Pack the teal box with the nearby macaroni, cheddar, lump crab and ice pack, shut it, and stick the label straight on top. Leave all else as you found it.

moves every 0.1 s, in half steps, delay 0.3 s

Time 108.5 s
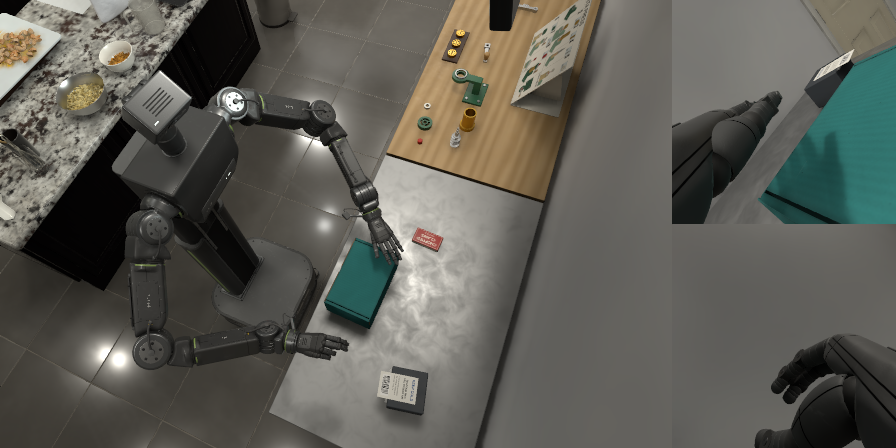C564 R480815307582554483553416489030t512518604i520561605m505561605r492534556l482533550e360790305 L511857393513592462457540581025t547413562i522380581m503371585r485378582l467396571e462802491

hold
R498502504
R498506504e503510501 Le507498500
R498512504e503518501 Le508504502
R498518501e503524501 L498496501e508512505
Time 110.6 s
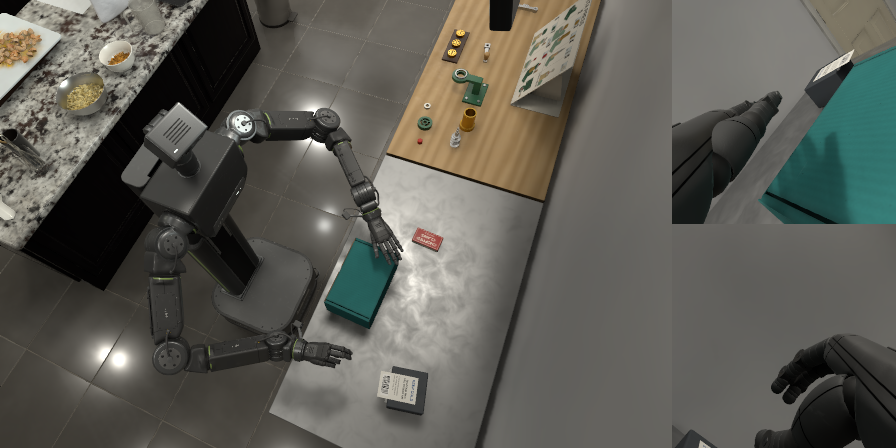C564 R480843306583553483552415489030t512518604i520561605m505561605r492534556l482533550e361819305 L511857393513592462457540581025t547413562i522380581m503371585r485378582l467396571e465821497

R498538501e503540501 Le507524500
R497532502e503536501 L497500502e507520500
R497526502e503528501 Le504518500
R498520501e503522501
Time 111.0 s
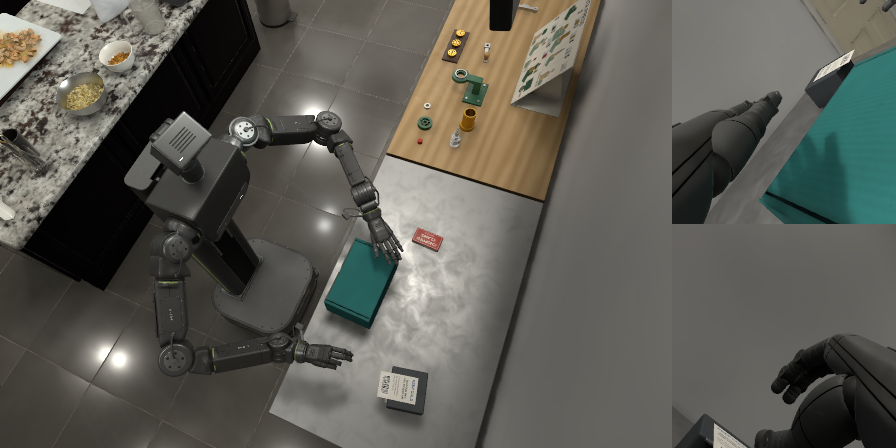C564 R481850306583553483552415489030t512518604i520561605m505561605r492534556l482533550e361826305 L510857393513592462457540581025t547413562i522380581m503371585r485378582l467396571e466826498

R499512503 L499500503
R499506503
hold
L498500501
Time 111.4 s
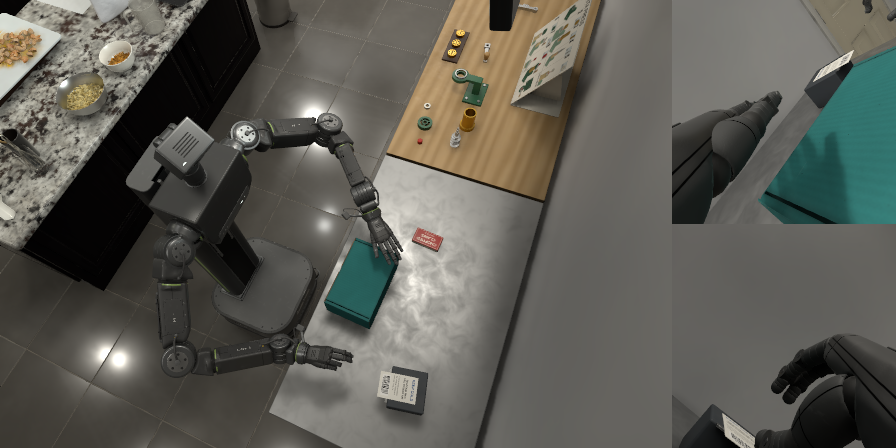C564 R480854306583553483552415489030t512518604i520561605m505561605r492534556l482533550e361830305 L510857393513592462457540581025t547413562i522380581m503371585r485378582l467396571e467828498

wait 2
R513478506505502504500
R527462507508502509500
R541468490507486512500
R548488467503468512500
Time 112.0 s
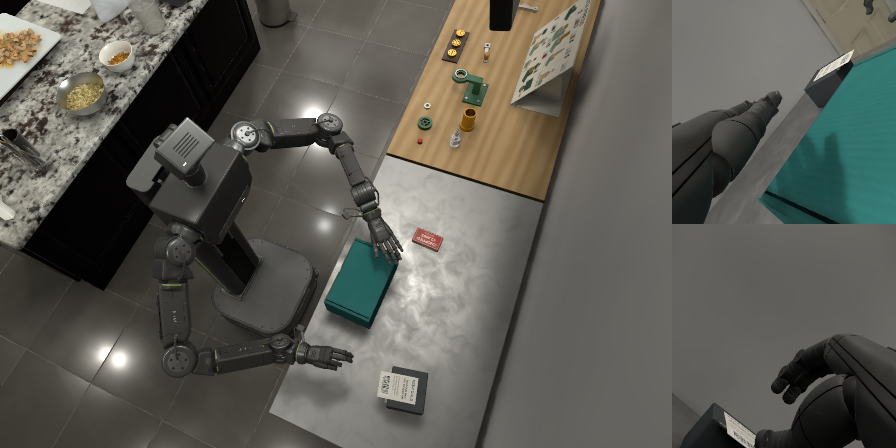C564 R481854306583553483552415489030t512518604i520561605m505561605r492534556l482533550e361830305 L510857393513592462457540581025t547413562i522380581m503371585r485378582l467396571e467828498

R547512446499472505500
R543528440496492498500
R533534438495514491500e547564540
R523522445495524487500
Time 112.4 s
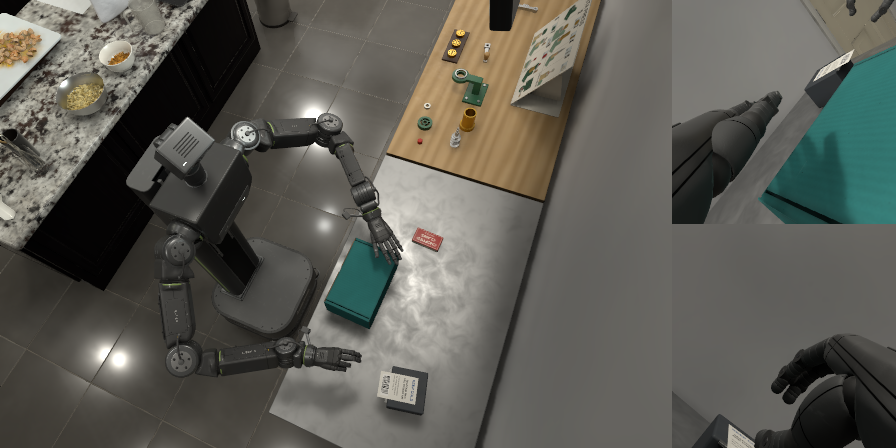C564 R489850304581558494558419494030t512518604i520561605m505561605r492534556l482533550e366832306 L510857394513592462457540581025t547413562i522380581m503371585r485378582l467396571e467828498

R510512454496524489500
R502506471
R498502485
hold
